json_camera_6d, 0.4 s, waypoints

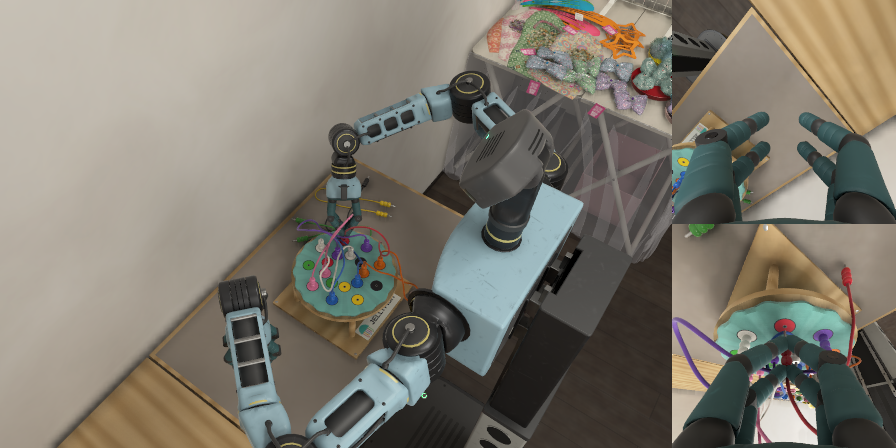R 18 9 1503, 0 93 38, 100 0 0, 0, tips 18 -1 131, 19 8 134, -19 8 132, -19 -3 132. L -165 261 1227, 0 61 79, -98 14 -11, 30, tips 18 23 131, 19 -23 131, -19 -23 131, -19 23 131. Base. Camera 1360, 0 -61 -79
{"right": {"position": [0.018, 0.009, 1.503], "rotation": [-0.005, -0.378, 0.926, 1.000, -0.002, 0.005], "gripper": 0.000, "thumb": [0.018, -0.001, 0.131], "index": [0.019, 0.008, 0.134], "middle": [-0.019, 0.008, 0.132], "ring": [-0.019, -0.003, 0.132]}, "left": {"position": [-0.165, 0.261, 1.227], "rotation": [0.181, 0.777, -0.603, -0.983, 0.141, -0.114], "gripper": 0.030, "thumb": [0.018, 0.023, 0.131], "index": [0.019, -0.023, 0.131], "middle": [-0.019, -0.023, 0.131], "ring": [-0.019, 0.023, 0.131]}, "base": [0.000, 0.000, 0.000]}

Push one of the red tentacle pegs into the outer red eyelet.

{"right": {"position": [0.019, 0.010, 1.507], "rotation": [-0.005, -0.378, 0.926, 1.000, -0.002, 0.005], "gripper": 0.000, "thumb": [0.018, 0.020, 0.118], "index": [0.019, -0.030, 0.108], "middle": [-0.019, -0.025, 0.110], "ring": [-0.019, 0.029, 0.109]}, "left": {"position": [-0.165, 0.261, 1.228], "rotation": [0.181, 0.777, -0.603, -0.983, 0.141, -0.114], "gripper": 0.030, "thumb": [0.018, 0.023, 0.131], "index": [0.019, -0.023, 0.131], "middle": [-0.019, -0.023, 0.131], "ring": [-0.019, 0.023, 0.131]}, "base": [0.000, 0.000, 0.000]}
